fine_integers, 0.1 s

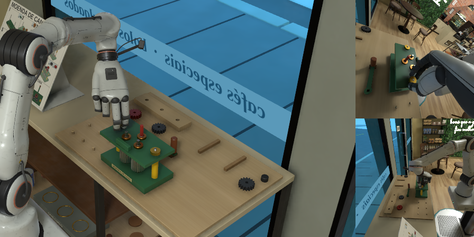R 508 94 156, 1 -1 -100, -52 -85 0, 20, tips 20 44 177, 34 85 178, 8 86 178, -14 61 79, -31 59 72. Base. Camera -379 -1063 1176, 58 58 -57, 73 -68 5
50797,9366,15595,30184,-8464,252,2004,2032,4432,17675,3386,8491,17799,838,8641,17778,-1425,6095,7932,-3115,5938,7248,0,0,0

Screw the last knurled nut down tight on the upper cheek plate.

50809,9430,15516,27814,-14581,105,508,2064,6816,16956,3229,7514,17440,823,7139,17079,-1478,6078,7920,-3056,5931,7263,9,15,6
